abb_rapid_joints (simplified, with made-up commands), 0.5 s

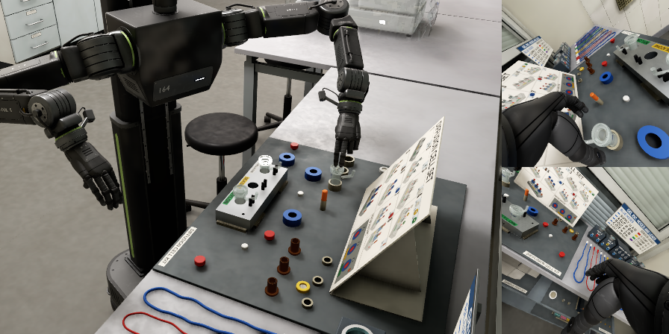R joints 120 112 -114 135 78 -64 12, 362 -371 981, 0 0 -100, 97 26 0, 81, tips 13 -10 103, 18 89 104, 3 90 105, -11 90 102, -24 88 86. L joints 106 64 -123 107 102 -34 -16, 506 239 915, 0 0 -100, -64 76 0, 64, tips 12 -1 104, 20 -77 105, 6 -77 106, -8 -34 55, -18 -32 50. Torso joints 702. Base. Camera 1211 -694 1602, -63 55 -54, 65 76 3
T_ROB_R: MoveAbsJ [120.4,111.9,-114.3,135.5,78.3,-64.2,11.5], v10, fine, tool0;
T_ROB_R: g_MoveTo 80.6;
T_ROB_R: Set_thumb [12.6,-10.4,103.3];
T_ROB_R: Set_index [17.7,89.0,104.3];
T_ROB_R: Set_middle [3.3,89.6,105.3];
T_ROB_R: Set_ring [-10.5,89.9,102.2];
T_ROB_R: Set_little [-23.7,87.9,85.8];
T_ROB_L: MoveAbsJ [106.3,64.3,-123.3,107.0,101.6,-34.2,-16.1], v10, fine, tool0;
T_ROB_L: g_MoveTo 63.6;
T_ROB_L: Set_thumb [12.3,-1.0,104.4];
T_ROB_L: Set_index [20.1,-77.2,105.3];
T_ROB_L: Set_middle [5.7,-77.2,105.7];
T_ROB_L: Set_ring [-8.0,-34.2,55.2];
T_ROB_L: Set_little [-17.7,-32.5,49.9];
Set_torso [701.6];
Set_base [0.0,0.0,0.0];

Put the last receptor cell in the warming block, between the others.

T_ROB_R: Set_thumb [12.5,-10.3,103.3];
T_ROB_L: MoveAbsJ [100.7,62.5,-123.9,104.7,99.6,-29.1,-16.7], v80, fine, tool0;
T_ROB_L: g_MoveTo 46.8;
T_ROB_L: Set_thumb [12.4,-9.9,104.4];
T_ROB_L: Set_index [20.1,-68.5,105.3];
T_ROB_L: Set_middle [5.6,-68.5,104.9];
T_ROB_L: Set_ring [-8.1,-34.3,54.7];
T_ROB_L: Set_little [-17.6,-32.5,49.9];
Set_base [0.1,0.1,0.0];
